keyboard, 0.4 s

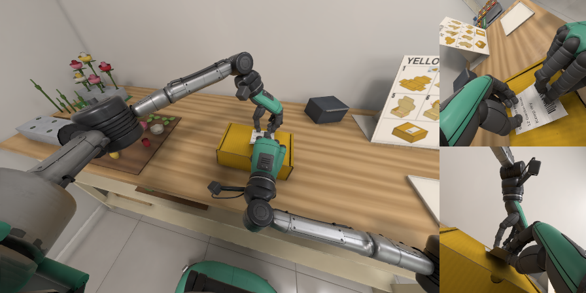R 117 327 315, 26 53 80, 17 -85 51, 0, tips 15 42 124, 25 52 126, 7 54 124, -10 43 56, -22 41 51. L 141 329 388, -2 100 1, -99 -2 16, 21, tips 15 -29 124, 21 -64 125, 4 -65 125, -13 -65 122, -28 -67 109. Base. Camera 1273, -3 72 69, 100 4 0

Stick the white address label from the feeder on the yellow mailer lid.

L> d1 f20
